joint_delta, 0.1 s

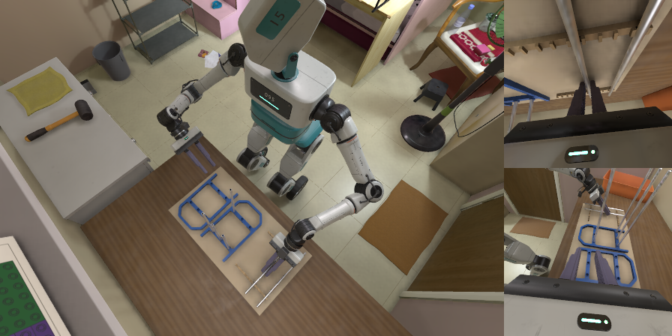R joints 41 32 -26 104 -90 85 -41, 464 -51 173, 3 81 -59, 100 -4 0, 34. L joints 21 59 -29 98 -137 46 25, 598 395 25, 73 -5 -68, 7 100 0, 13. Torso joints 278. Base. Camera 697 390 1162, -32 -28 -91, -67 75 1

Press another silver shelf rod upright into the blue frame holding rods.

L500500500500500500500487 B500500500
